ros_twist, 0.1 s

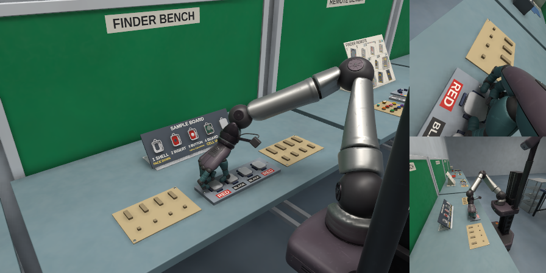R 437 163 16, 0 0 -100, 2 100 0, 27, tips 17 18 106, 16 75 107, 6 43 74, -10 41 64, -22 39 59. Base. Camera -222 682 625, 72 -53 -46, -60 -80 -1

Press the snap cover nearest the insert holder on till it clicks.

twist: {linear: {x: 0.000, y: 0.000, z: 0.000}, angular: {x: 0.00, y: 0.00, z: 0.00}}
gripper: {position: 0.026}
thumb: {thumb_x: 0.000, thumb_y: 0.000, thumb_z: 0.000}
index: {index_x: 0.000, index_y: 0.000, index_z: 0.000}
middle: {middle_x: 0.000, middle_y: 0.000, middle_z: 0.000}
ring: {ring_x: 0.000, ring_y: 0.000, ring_z: 0.000}
little: {little_x: 0.000, little_y: 0.000, little_z: 0.000}
cmd_vel: {linear: {x: 0.000, y: 0.000}, angular: {z: 0.00}}
